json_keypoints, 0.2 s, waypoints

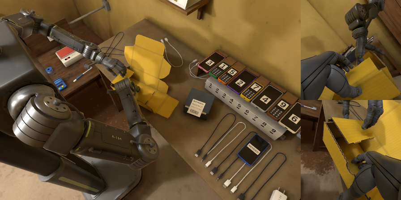R 376 -13 871, -13 -7 -99, 74 66 -15, 81, tips 13 -8 103, 18 89 104, 3 103 103, -11 90 102, -23 88 86. L 397 105 932, 16 -49 -85, -34 79 -52, 46, tips 12 -11 104, 18 -69 105, 3 -69 105, -10 -70 102, -23 -72 92. Base. Camera 167 -533 1668, 29 46 -84, 76 -64 -9
{"right": {"points": [391.9, -4.6, 990.0, 338.7, -46.5, 878.8, 413.0, 19.7, 863.9], "thumb": [13.0, -8.2, 103.5], "index": [17.7, 89.2, 103.9], "middle": [3.0, 102.5, 102.8], "ring": [-10.5, 89.6, 102.4], "little": [-23.5, 88.0, 85.7]}, "left": {"points": [377.4, 164.6, 1035.0, 385.3, 131.3, 915.4, 407.8, 79.4, 949.5], "thumb": [11.6, -10.6, 104.4], "index": [17.7, -69.4, 105.1], "middle": [3.2, -69.3, 104.8], "ring": [-10.4, -70.1, 102.1], "little": [-23.0, -71.6, 91.7]}, "base": [0.0, 0.0, 0.000]}

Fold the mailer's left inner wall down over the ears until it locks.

{"right": {"points": [393.2, -3.4, 978.0, 335.2, -48.3, 870.5, 409.3, 16.8, 850.5], "thumb": [13.1, -8.4, 102.5], "index": [17.6, 89.2, 103.9], "middle": [4.0, 93.7, 105.2], "ring": [-10.9, 90.4, 101.9], "little": [-23.4, 88.2, 85.7]}, "left": {"points": [367.4, 166.9, 1029.8, 377.4, 128.0, 912.1, 399.8, 78.8, 948.2], "thumb": [13.1, -11.7, 104.4], "index": [17.7, -69.3, 105.4], "middle": [3.2, -69.4, 104.8], "ring": [-10.4, -70.2, 102.1], "little": [-22.9, -70.6, 91.7]}, "base": [-0.1, -0.1, 0.000]}
